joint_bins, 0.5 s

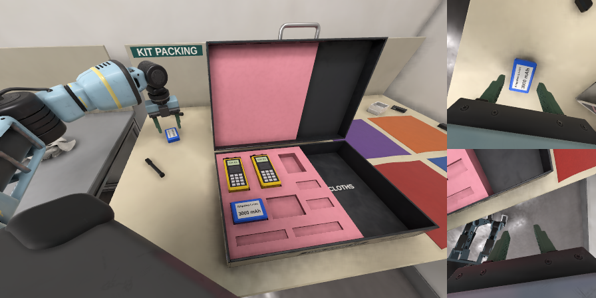R joints 128 69 -73 129 106 -106 37, 381 -306 161, 0 0 -100, 42 -91 0, 50. L joints 120 59 -85 78 88 -92 68, 575 451 53, 1 0 -100, 75 -66 0, 67. Torso joints 340. Base. Head 25 44. Camera 210 34 424, 65 30 -70, 42 -91 0

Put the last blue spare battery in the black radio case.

128 128 128 128 128 128 128 116 119 127 127 126 125 137 127 149 128 128 128 128 128 128
